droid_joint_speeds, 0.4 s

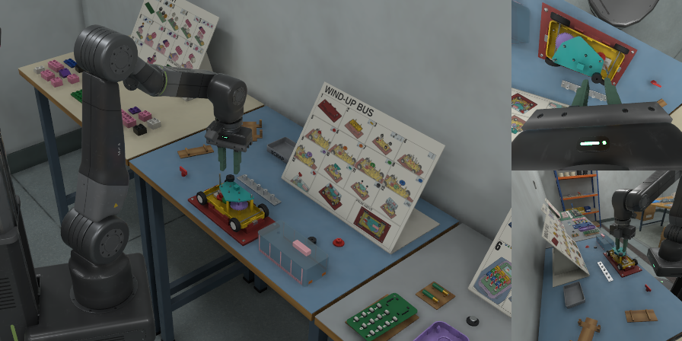R joints -37 20 95 0 65 -16, 420 193 920, 0 0 -100, -81 59 0, 29. Torso joints 337. Base. Camera 130 -1336 1980, 19 80 -57, 97 -23 0

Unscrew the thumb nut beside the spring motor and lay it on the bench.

[0.01, 0.00, 0.00, 0.01, -0.01, 1.97, 0.74, 0.000, 0.000, 0.000, 0.000]
